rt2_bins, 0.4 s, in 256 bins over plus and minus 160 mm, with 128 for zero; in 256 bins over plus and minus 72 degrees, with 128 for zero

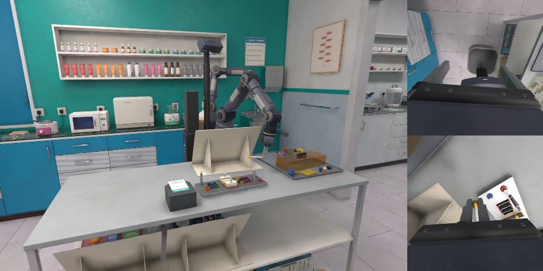R 111 -674 127, -13 7 -99, -43 -90 0, 11. L 419 151 385, 0 0 -100, 0 -100 0, 110. Base. Camera -527 -1747 537, 25 94 -23, 97 -26 -1

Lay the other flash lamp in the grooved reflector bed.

0 50 110 129 129 128 151 238 128 128 128 128 128 128 0 128 128 128
